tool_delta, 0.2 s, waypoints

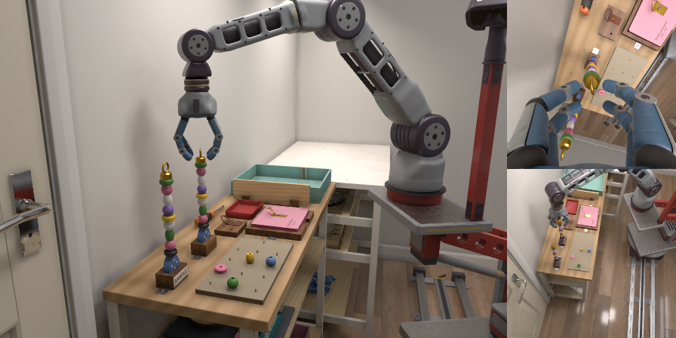R -134 194 970, 0 100 0, 100 0 8, 32, tips 18 -24 146, 18 24 146, -18 25 146, -18 -25 147. Base. Camera 1243, 0 24 97, 100 1 0

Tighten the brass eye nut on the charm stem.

R500501499500500496491t500504501i500495500m500497500r500505500 B500500500
